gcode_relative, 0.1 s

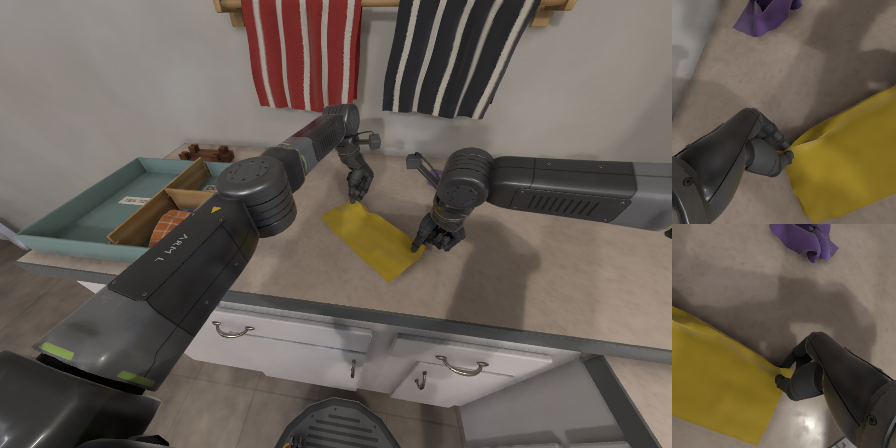R 457 -129 24, -18 38 -91, 64 -65 -40, 0, tips 15 39 123, 16 55 124, 6 44 65, -10 42 57, -22 40 53. L 620 30 24, -37 18 -91, -65 66 39, 0, tips 16 -39 123, 16 -55 124, 7 -44 65, -10 -42 58, -22 -41 52. Base. Head 8 42. Camera 93 10 430, 71 10 -69, 14 -99 -1

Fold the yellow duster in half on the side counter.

T1 G91 G1 X0.0 Y0.0 Z0.0 A0.0 B0.0 C0.0 S5.9
T1 M100 (thumb) -1.0 0.4 -0.1
T1 M100 (index) 0.0 -0.9 -0.1
T1 M100 (middle) 0.0 1.6 2.0
T2 G91 G1 X0.0 Y0.0 Z0.0 A0.0 B0.0 C0.0 S6.5
T2 M100 (middle) 0.0 0.4 -1.4
T2 M100 (little) 1.1 0.9 0.3
